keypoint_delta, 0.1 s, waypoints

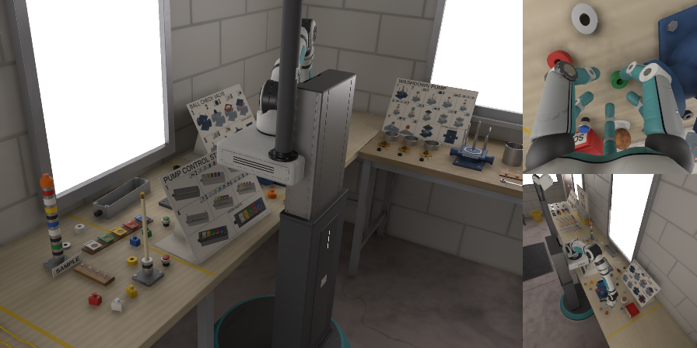R 203 920 2107, -6 99 -10, -97 -4 24, 58, tips 0 -37 146, 35 -11 147, 22 30 147, -22 30 147, -35 -12 147. Base. Camera 1744, 2 43 90, 100 -4 0

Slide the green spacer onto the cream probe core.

R497520496503500503503501503t500500500i500500500m500500500r500500500l500500500 B500500500
